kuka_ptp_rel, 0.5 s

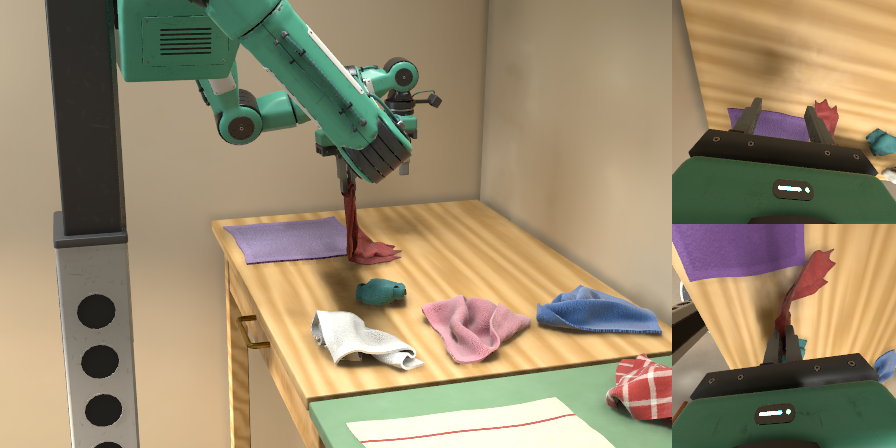R joints 41 1 -81 95 37 -100 -9, 397 125 321, 7 -2 -100, 100 7 7, 6. L joints 18 17 -8 90 19 -106 8, 573 323 303, 0 0 -100, 0 -100 0, 64. Torso joints 885. Base. Camera -136 -1748 846, 25 92 -30, 97 -26 0

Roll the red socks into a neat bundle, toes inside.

R: PTP_REL {A1 7.77, A2 1.08, A3 0.99, A4 1.60, A5 4.83, A6 -0.14, A7 -10.67}
R: GRIP(5.4)
L: PTP_REL {A1 -0.01, A2 0.01, A3 0.01, A4 0.09, A5 0.01, A6 -0.06, A7 0.01}
